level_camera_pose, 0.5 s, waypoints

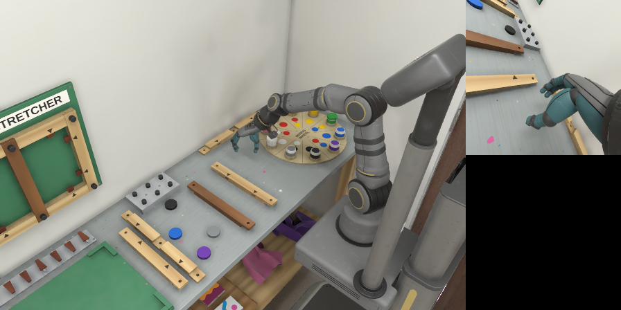R 36 942 1119, 1 100 0, -98 1 17, 53, tips 13 7 105, 18 72 106, 3 72 105. Base. Camera 1019, -1 65 76, 100 1 0
R509735530501600500402501517053t500500500i500500500m500500500 B500500500

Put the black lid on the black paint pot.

R467736498500600500406500465053
